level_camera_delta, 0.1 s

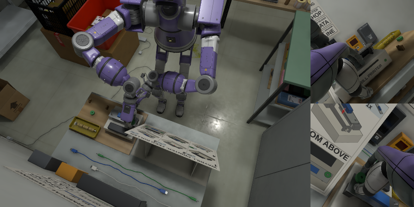R -181 977 390, 0 100 0, -35 0 -93, 16, tips 16 26 124, 15 69 125, 7 45 63, -10 43 56. L -199 1034 496, -36 85 -38, 58 53 62, 60, tips 15 -10 124, 24 -84 125, 7 -85 125, -10 -40 66. Base. Camera 1086, -5 89 45, 100 6 0

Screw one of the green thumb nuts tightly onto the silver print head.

R500499499500452499499t500500500i500499500m500500500r500500500 L500501500500500500499t500500500i500500500m500502499r500500500 B500500500
